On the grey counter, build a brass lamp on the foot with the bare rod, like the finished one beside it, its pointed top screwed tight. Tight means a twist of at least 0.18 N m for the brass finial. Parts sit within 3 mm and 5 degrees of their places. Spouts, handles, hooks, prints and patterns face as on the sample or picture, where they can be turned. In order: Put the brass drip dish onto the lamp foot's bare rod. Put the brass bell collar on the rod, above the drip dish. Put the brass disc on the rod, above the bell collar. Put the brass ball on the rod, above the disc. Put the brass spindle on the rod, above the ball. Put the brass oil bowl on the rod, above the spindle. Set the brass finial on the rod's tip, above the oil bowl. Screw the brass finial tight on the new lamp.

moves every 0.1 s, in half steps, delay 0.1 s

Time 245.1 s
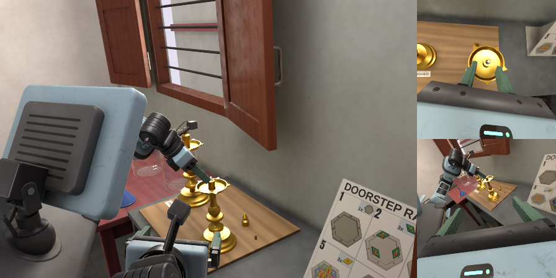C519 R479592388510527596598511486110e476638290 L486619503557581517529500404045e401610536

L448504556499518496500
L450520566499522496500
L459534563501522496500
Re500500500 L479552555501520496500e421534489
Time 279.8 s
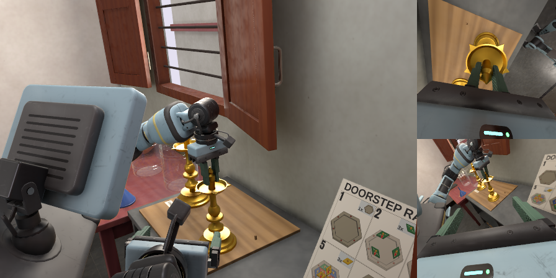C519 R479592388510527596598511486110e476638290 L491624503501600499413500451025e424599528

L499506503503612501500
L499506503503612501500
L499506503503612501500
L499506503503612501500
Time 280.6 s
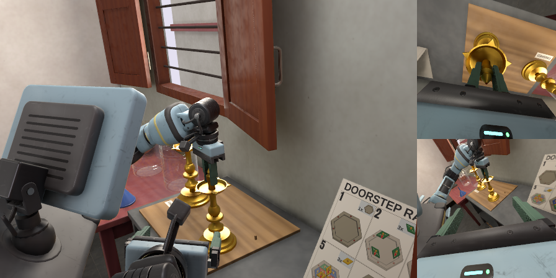C519 R479592388510527596598511486110e476638290 L490624503500600499460501592024e425601528

L501504502502604499500
L501504502502566499500
hold
L500504500502504499500
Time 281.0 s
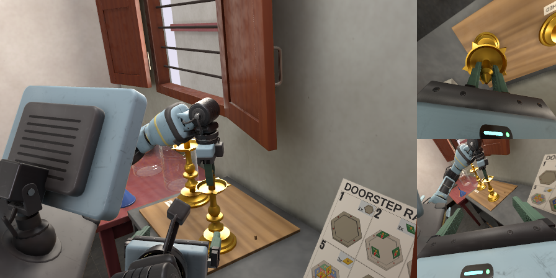C519 R479592388510527596598511486110e476638290 L490624503500600499519501598024e425602528

hold
L500504500502500499515
hold
hold
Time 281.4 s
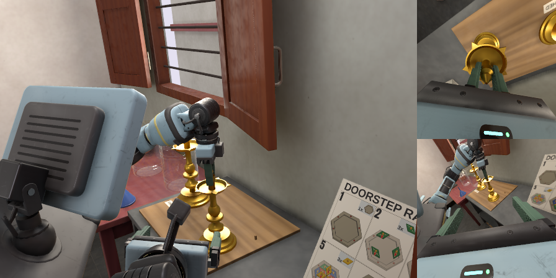C519 R479592388510527596598511486110e476638290 L490624503500600500520500598025e425602528

hold
L500502500500490500500
L500500500500452500500
L500498500500412500500
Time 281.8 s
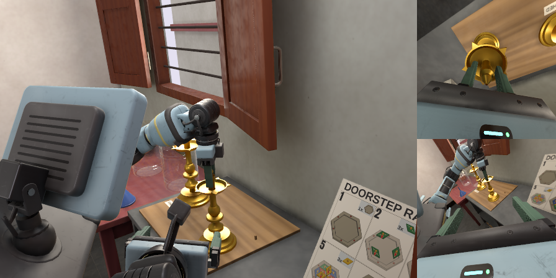C519 R479592388510527596598511486110e476638290 L490625503500600500513500599039e425602528

L500498500502392499500e497490499
L500498500502388499500
L500498500501388497500
L502498499499388498500
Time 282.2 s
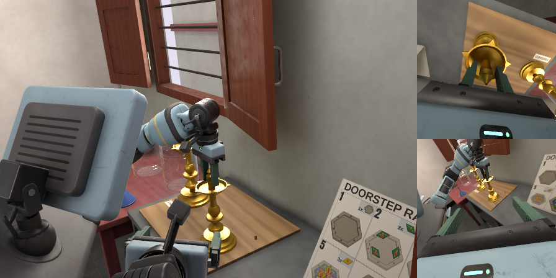C519 R479592388510527596598511486110e476638290 L490624503500600500439500579039e425601528

L500498500500388500500e497490499
L500498500500388500500
L500498500500388500500
L500500500500388500500
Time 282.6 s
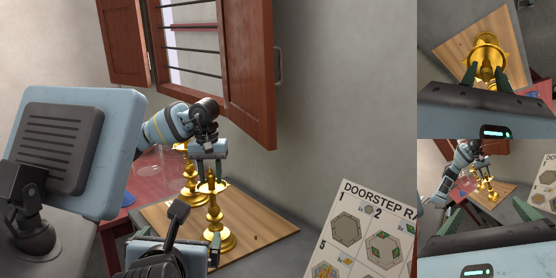C519 R479592388510527596598511486110e476638290 L490624503500600500400500508039e424599527

L500502500502386499500
L500500500502386499500e494494502
L500500500500388500500
L500500500499388498500
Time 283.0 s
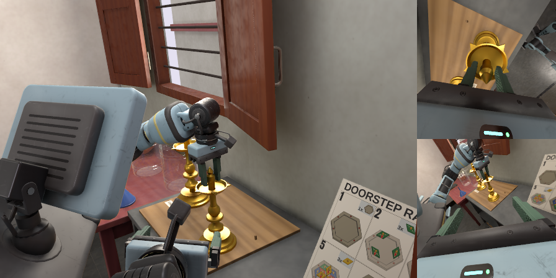C519 R479592388510527596599511486110e476638290 L490624503500600500427500432039e424599527

L501502502502388499500e496494499
L500500500502388499500
L500498500500388500500
L500500500500388500500e496492499
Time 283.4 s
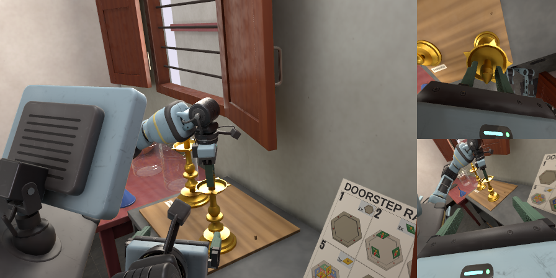C519 R479592388510527596598511486110e476638290 L490624503500600500501500400039e423598527

L500500500502388499500
L500500500502388499500
L500500500500388500500
L500500500500388500500e496490499
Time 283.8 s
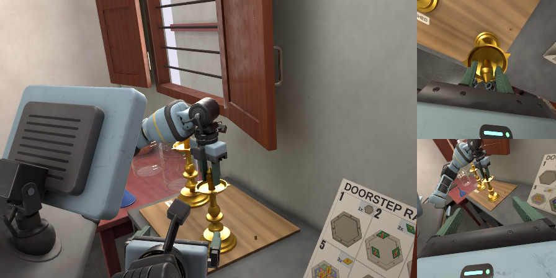C519 R479592388510527596598511486110e476638290 L490624503500600500575500434039e423596527

L500500500502386499500
L500500500502386499500
L500502500500388500500
L500500500499388498500e496492499
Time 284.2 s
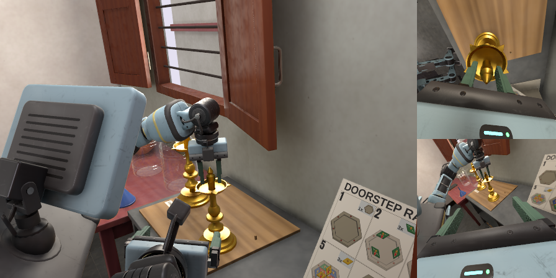C519 R479592388510527596598511486110e476638290 L490624503500600500599500511039e422595527

L500498500502388499500
L500498500502396499500
L500500500500434500500
hold
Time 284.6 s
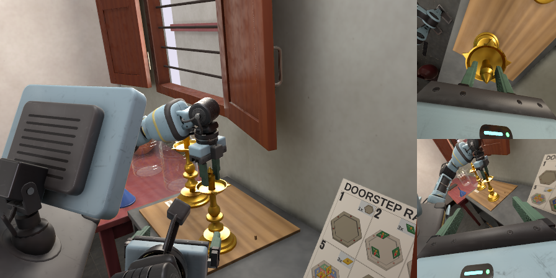C519 R479592388510527596598511486110e476638290 L490624503500600500564500577039e422594527

L500500500500496500500
L500500500
hold
L500500500500508500475
L500502500500546500500
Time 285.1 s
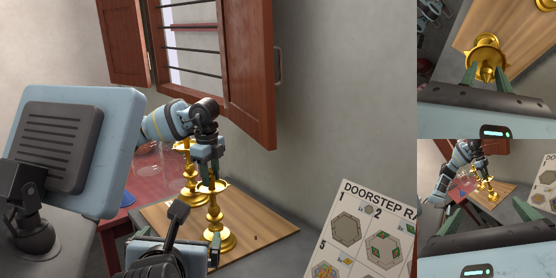C519 R479592388510527596598511486110e476638290 L490624503500600500560500580039e422594527

L500502500498586501500e498500501
L500502500498604501500
L500504500498608501500
L500504500499610503500
